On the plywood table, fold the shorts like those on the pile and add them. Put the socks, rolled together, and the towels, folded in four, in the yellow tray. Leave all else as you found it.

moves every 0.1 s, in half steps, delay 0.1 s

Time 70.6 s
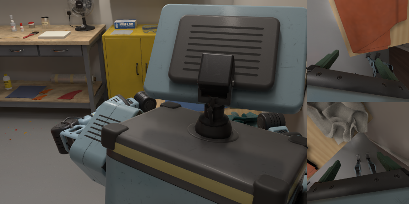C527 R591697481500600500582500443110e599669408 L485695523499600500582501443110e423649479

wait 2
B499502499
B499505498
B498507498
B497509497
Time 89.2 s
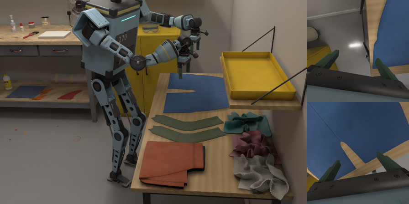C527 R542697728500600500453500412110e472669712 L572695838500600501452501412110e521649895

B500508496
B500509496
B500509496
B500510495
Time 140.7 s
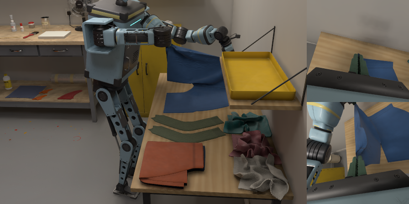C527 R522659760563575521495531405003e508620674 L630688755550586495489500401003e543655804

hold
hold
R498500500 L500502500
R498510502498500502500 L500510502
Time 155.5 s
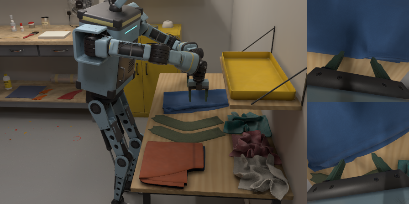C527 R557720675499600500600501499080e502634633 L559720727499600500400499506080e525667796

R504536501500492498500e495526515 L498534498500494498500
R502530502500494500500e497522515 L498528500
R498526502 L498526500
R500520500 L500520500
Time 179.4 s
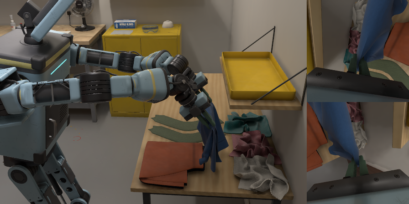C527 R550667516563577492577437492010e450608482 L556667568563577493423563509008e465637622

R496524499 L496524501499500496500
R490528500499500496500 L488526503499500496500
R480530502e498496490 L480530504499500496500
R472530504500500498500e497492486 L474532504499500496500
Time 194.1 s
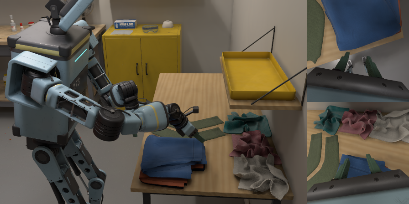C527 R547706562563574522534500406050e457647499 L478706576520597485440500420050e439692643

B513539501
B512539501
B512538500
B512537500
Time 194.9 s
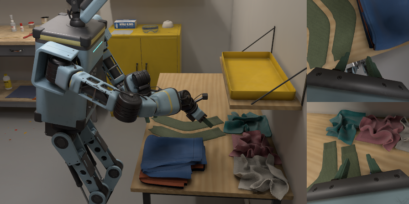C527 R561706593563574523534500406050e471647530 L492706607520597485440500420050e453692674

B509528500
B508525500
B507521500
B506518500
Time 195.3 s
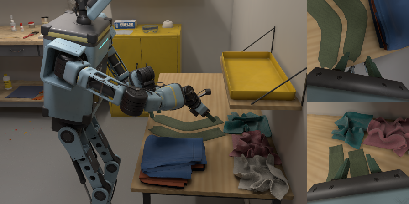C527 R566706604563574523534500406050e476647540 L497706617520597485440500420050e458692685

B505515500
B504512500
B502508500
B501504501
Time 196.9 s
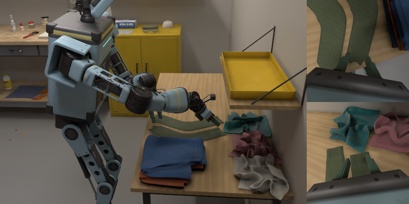C527 R573719609563574523534500406044e479653554 L498720622520597485440500420044e455695694

R511540502 L496542499
R506532501 L498532500500500498500
R502528500 L500526498
R502522500 L500522498
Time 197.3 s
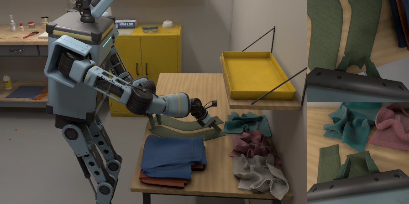C527 R574727610563574522533500406044e479657559 L497728621521597484439500421044e452697695

R502522500 L500520500
R502518500 L500514500
R500510502 L500510500
R500504500
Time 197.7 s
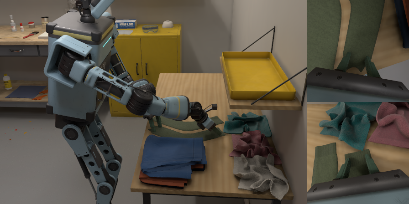C527 R575730610563574522533500406044e479659561 L497731621521596484439500421044e451697696

hold
hold
L500504500
R500504500500500500490 L500506500500500500490
hold
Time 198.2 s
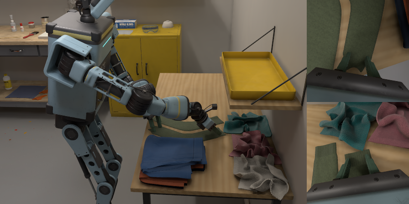C527 R575730610563574522533500406041e479659562 L497731621521596484439500421035e451697696

L500506500500500502500
hold
R500504498500500502490 L500506500500500502490
hold
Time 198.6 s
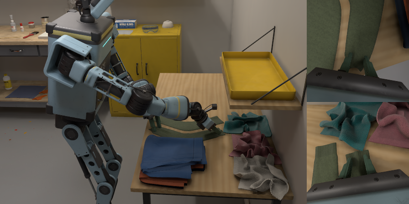C527 R575730610563574523533500406024e479659561 L497731621521597484439500421025e451697696

hold
R500504498498500500500 L500506500500500500500
R500504498498500500490 L500506500500500500490
hold
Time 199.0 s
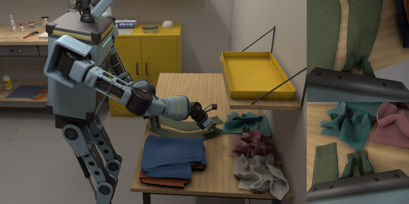C527 R575730610563574523534500406015e479659561 L497731621521596484439500421015e451697696

hold
hold
R500504498500500502493 L500506502500500500492
R500504498500500502493 L500506502500500500492
R502504498500500500495
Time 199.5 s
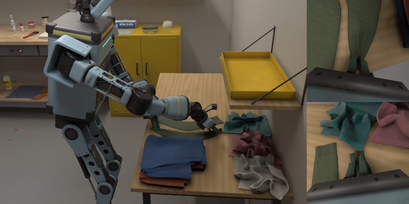C527 R575730610563574523534500406006e479659561 L497731621521596484439500421007e451697696

hold
hold
L500508500500500502500
hold
hold
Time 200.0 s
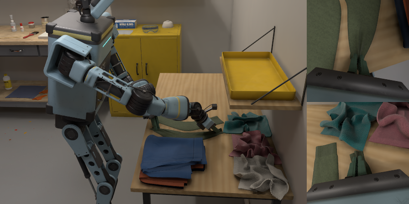C527 R575730610563574523534500406004e479659561 L497731621521596484439500421007e451697696

hold
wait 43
R498490500e505488493 L501490504
R497474503 L499474506
R495458507 L502458508
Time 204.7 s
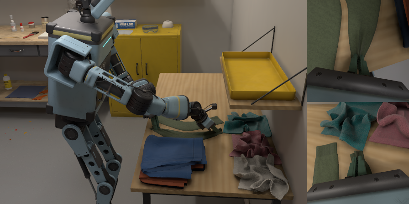C527 R575727610563574523534500406004e479657559 L497729622520597484439500421006e452697696

R492456512 L501454512
R497462513 L501460514
R498472517 L502470516
R501486520 L501484522
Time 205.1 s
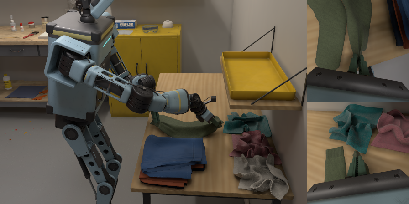C527 R573719613563574523534500406004e480654557 L497720625521597484439500421006e454696696

R502494526 L502494528
R504500536 L504500536
R506500544 L506500544
R507500548 L505502548
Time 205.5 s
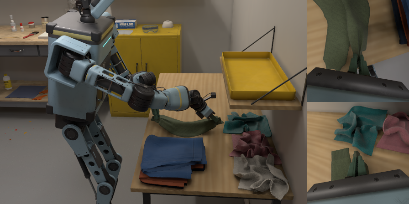C527 R574718620563574523534500406004e481654563 L498719632521597484439500421006e453697702

R507500548 L504502546
R506500544 L505502542
R505500538e509494539 L504502536
R505506532e508496535 L503506532
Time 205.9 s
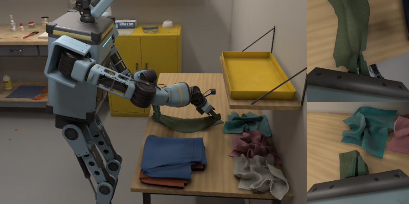C527 R576718630563574523534500406004e483654571 L499719641521597484439500421006e452698710

R506508527 L502510528
R503520524 L502518526
R505520523 L505520523
R505526523 L503526522
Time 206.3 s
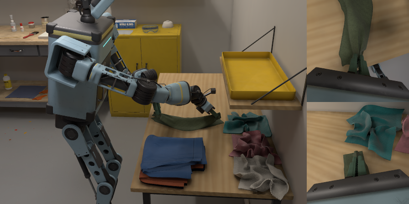C527 R577721635563574523534500406004e483655579 L500722647521597484439500421006e450698715

R505528521 L502530520
R504530520 L502530518
R504526516 L502526516
R503522512 L501522512
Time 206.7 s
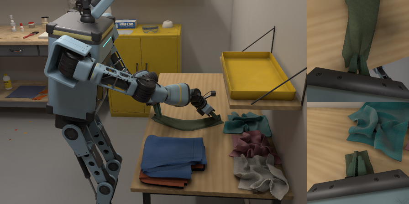C527 R578727639563574523534500406004e482657590 L500728651520597484439500421006e447698720

R502518508 L501516506
L501510504
hold
hold
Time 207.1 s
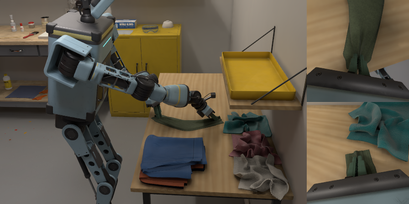C527 R578729640563574523534500406004e481658594 L501730652521597484439500421006e446698721

hold
R500502500 L500502500
R500504500500500500518 L500504500500500500515
hold
hold
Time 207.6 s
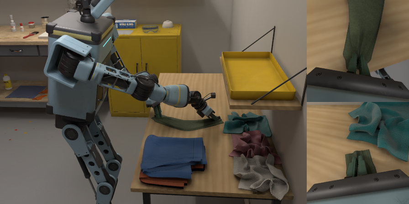C527 R578729641563574523534500406019e481658595 L501730652521596484439500421021e446698721

hold
R500500500500500500522 L500502500500500500523
hold
R500498500 L500500500
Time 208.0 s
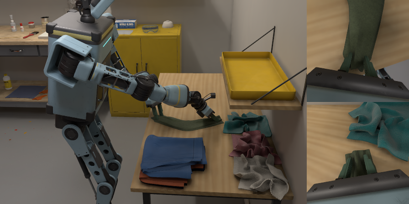C527 R578729640563574523534500406044e481658594 L501731652521596484439500421044e446699721

hold
hold
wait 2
R500484500 L500484500
R498466498 L500468502
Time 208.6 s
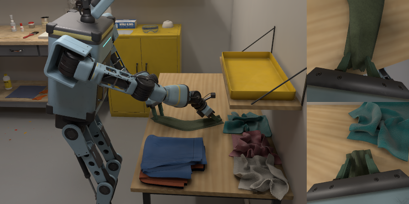C527 R578729641563574523534500406044e482658592 L500730652521597484439500421044e447698721

R495454497 L503454503
R489456498498500502503 L501452506500500500503
R481460498494494508500 L503456512497504497500e514492515
R469468499491488514500e512468464 L504462520492508492506
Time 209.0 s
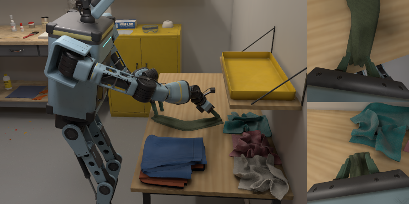C527 R576719640562575522534499406047e484654582 L501720653521596483439500421047e450697722

R453472500488484519500 L508464533490508490500
R436472500486482520505 L510466545488508491503
R424474499488484517500 L512466555488510491500
R418476500488484517500 L514466562489510488504
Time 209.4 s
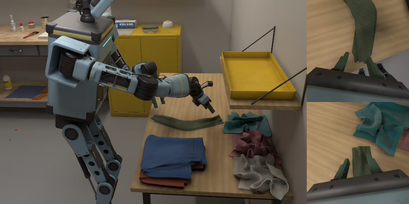C527 R565713640550584521545496411052e486648572 L503713661527593474434498425053e448695734

R416482501488484519500 L515468564489510488500
R415484503488484519504e504476470 L515470564488510491503
R416490503486484520500 L516470562490508490500
R423496505486484520500 L517468556490508490500
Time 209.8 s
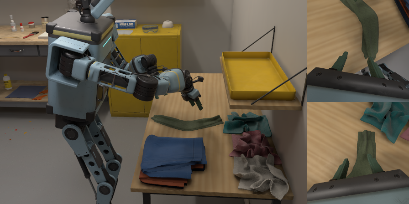C527 R547709640536591518556494417056e486643566 L506705675532588464428498431060e442689749

R428500508489486517500 L520466551490508490500
R433504511491488514500 L525466548487510489500
R431508514491488512500 L531464548487510489500
R430510518491488512500e502498510 L536464549490508490503
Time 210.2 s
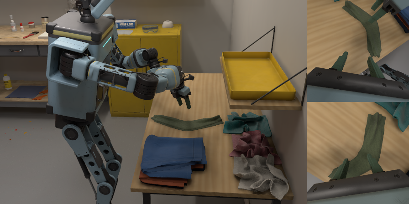C527 R532709642524596514565495424056e486643565 L510698686536582454423498436060e439682760

R431510520493490514500e503498514 L539464544490508490500
R433512521493490514500 L538468539489510488500
R435514521491490512500 L529476528489510488500
R437514522491488512500 L523482519490508490500
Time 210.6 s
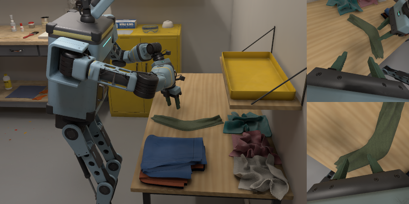C527 R517711646514599509571497430056e487643569 L518690695538575445418499442063e438677766

R445512521491488512500 L513490511492504494500
R453512517491490512500
R464510512492490512500 L500500500
R474508510492490512500
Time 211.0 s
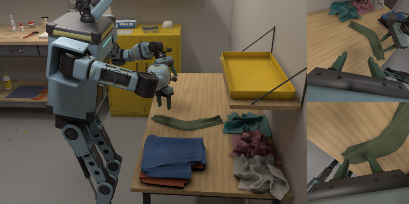C527 R505714650505600503577498436056e487645574 L520688697539570441417500444063e437677766

R487504505495494507500
hold
hold
R500500500
hold
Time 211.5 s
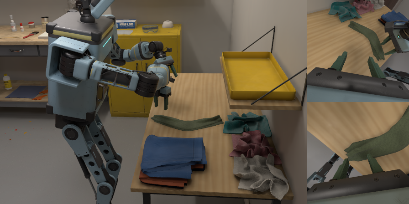C527 R503714651500600500579500439056e487646576 L520688697540571441417500444063e437677766

R500506498
R501518496
R502530491
R504538489e496512499
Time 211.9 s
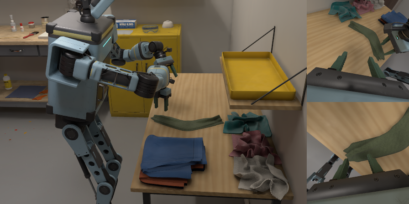C527 R503718650500600500579500439056e486647576 L520688697540571441417500444063e437677766

R504538489
R503536493
R501534496
R500528498
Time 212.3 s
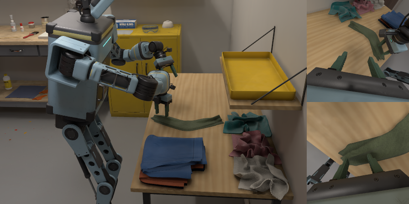C527 R503726648500600500579500439056e485651576 L520688697540571441417500444063e437677766

R500524500
R500522502
R500518500
R500514500
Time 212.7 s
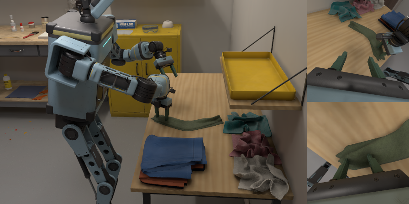C527 R503731648500600500579500439056e484653577 L520688697540571441417500444063e437677766

hold
R500506498
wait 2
R500506498498500500492
hold
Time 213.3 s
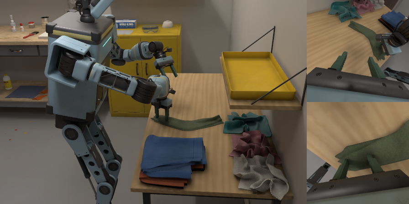C527 R503731648500600501579500439056e484653577 L520688697540571441417500444063e437677766

hold
hold
hold
hold
R500506498500500500504
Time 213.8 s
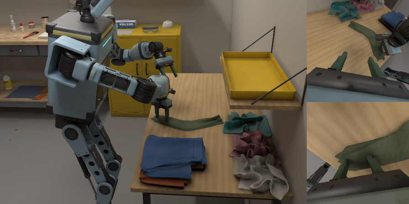C527 R503731648500600500579500439048e484653577 L520688697540571441417500444063e437677766

hold
R500506498500500500497
hold
hold
